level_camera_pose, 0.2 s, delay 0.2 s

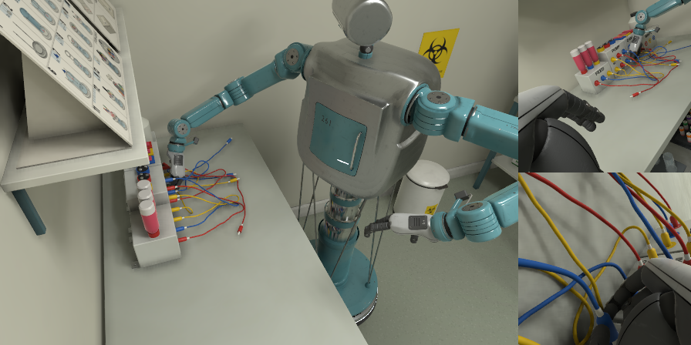R -337 945 1070, -43 90 4, 30 18 -94, 1, tips 19 36 105, 18 57 108, 6 45 63. L 335 727 627, -9 92 37, 98 15 -15, 96, tips 15 12 123, 21 -106 124, 4 -106 125. Base. Camera 978, 0 64 77, 100 0 0
R416736518457590504530518406001t500500500i500500500m500500500 L584682407491592537598515485096t500500500i500500500m500500500 B500500500

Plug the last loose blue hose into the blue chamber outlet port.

R416736518456590504530518406000t502519489i504482488
